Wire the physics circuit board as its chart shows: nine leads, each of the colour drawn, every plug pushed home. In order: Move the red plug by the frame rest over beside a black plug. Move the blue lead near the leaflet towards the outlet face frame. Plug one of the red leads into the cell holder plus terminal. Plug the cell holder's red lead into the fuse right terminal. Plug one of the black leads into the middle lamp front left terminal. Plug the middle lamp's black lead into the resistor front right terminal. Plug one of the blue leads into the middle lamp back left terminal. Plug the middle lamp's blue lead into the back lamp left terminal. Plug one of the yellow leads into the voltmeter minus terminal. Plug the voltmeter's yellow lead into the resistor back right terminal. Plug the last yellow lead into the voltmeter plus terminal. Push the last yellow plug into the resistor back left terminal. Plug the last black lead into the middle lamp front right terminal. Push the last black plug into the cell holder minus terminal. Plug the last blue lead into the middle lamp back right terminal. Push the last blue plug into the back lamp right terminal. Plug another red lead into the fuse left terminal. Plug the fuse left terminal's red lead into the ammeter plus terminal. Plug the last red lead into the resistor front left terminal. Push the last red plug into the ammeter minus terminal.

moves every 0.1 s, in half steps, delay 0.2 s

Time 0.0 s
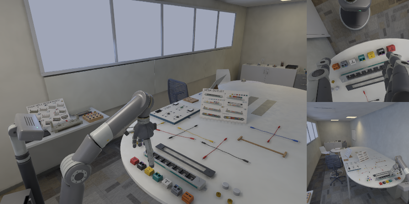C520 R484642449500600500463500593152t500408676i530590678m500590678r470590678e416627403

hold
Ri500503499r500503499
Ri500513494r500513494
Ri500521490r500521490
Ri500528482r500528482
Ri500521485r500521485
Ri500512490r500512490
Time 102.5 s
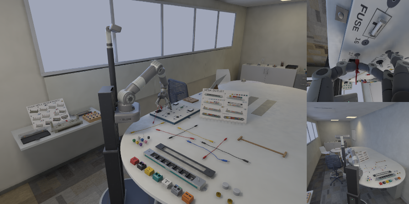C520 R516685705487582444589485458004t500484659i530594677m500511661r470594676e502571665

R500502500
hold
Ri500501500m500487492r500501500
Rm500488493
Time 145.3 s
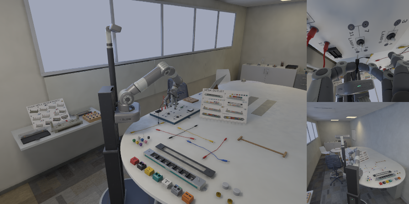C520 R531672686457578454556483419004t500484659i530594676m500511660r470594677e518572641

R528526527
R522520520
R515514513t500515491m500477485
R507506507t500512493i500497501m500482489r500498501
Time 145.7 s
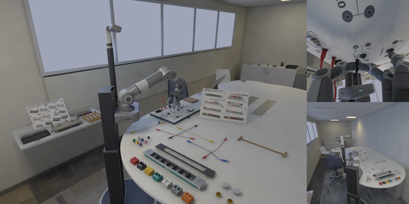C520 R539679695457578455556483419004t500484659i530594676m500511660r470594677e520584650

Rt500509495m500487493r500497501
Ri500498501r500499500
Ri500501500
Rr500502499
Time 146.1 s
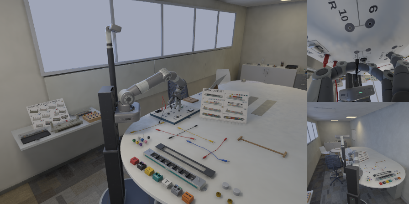C520 R541681696458579455556483419004t500484659i530593677m500511661r470593677e520586652

hold
hold
hold
hold
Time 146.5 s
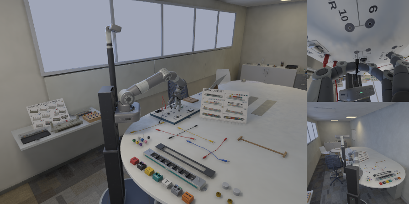C520 R541681696458579455556483419004t500484659i530594677m500511661r470593677e520586652

hold
R500494500
R498486498
R498474496
R497462494
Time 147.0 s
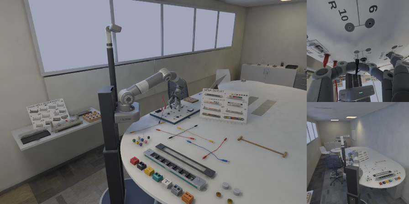C520 R541681696458579455556483419004t500484659i530594677m500511661r470593677e520586652

R497448490
R495436486e490462481
R493424483
R490416479500502502500t500510494i500501500m500485491r500501500
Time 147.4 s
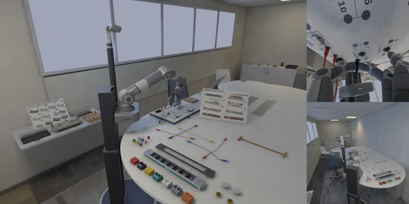C520 R541672695458579455556484419004t500484659i530594677m500511661r470593677e518580650

R484406474t500512493m500482489
R478402472500502500500t500513492m500480487
R467404469498504500500t500514491m500478485e463436465
R455412468498504502500t500516490m500476484
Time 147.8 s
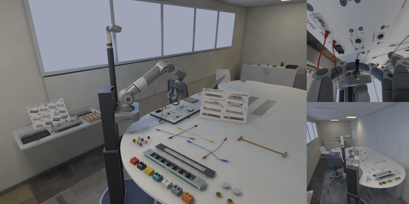C520 R539653691458579456555484418004t500484659i530595677m500511661r470594677e513568645

R443426467498504502500t500517489m500475482
R433438466498506502500
R424454469500506502500m500475483
R418470471500506502500
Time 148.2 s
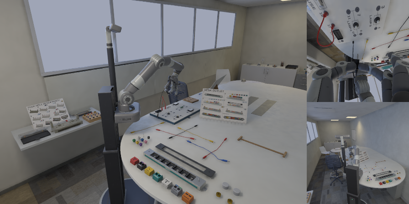C520 R529634684457579457553484417004t500484659i530595677m500511661r470594677e503552636

R422492475498506502500e454462470
R427512483498506502500e466474477
R439534491500506502500
R452550496500506502500
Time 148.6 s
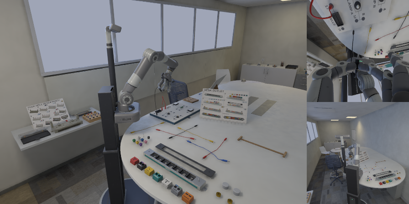C520 R511627677455579459549483414003t500484659i530595677m500510661r470594677e491541628

R472560502500506502500
R491566507500506500500
R517570516
R536574523502504500500
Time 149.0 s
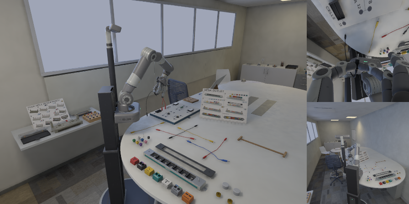C520 R500638676453579460545483412003t500484660i530595677m500510661r470594677e489540627

R557578531502504500500e570560526
R577580535e573574533
R583576536502502498500e565578538
R583570536502502498500e555578539
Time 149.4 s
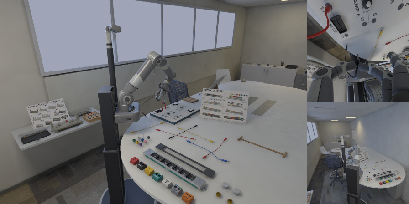C520 R508654681451578462543483411003t500484660i530595677m500510661r470594677e502550632

R577560535e545574540
R571552532e535568537
R564542528
R554534523
